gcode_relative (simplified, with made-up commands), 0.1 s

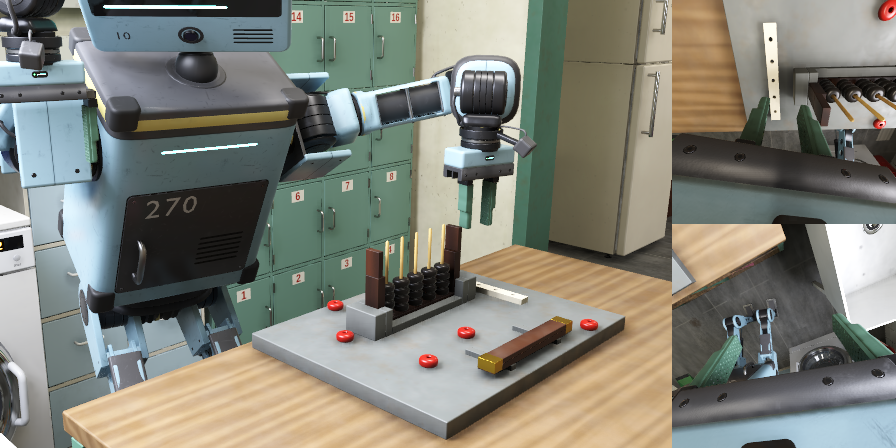R 314 -296 300, 0 0 -100, 0 -100 0, 110. L 439 351 154, 0 -1 -100, -5 -100 1, 34. Base. Camera 1325 -510 476, -81 53 -26, 55 84 1

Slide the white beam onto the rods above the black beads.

T2 G91 G1 X-0.2 Y5.1 Z-22.8 A-0.1 B0.0 C3.5 S34.2
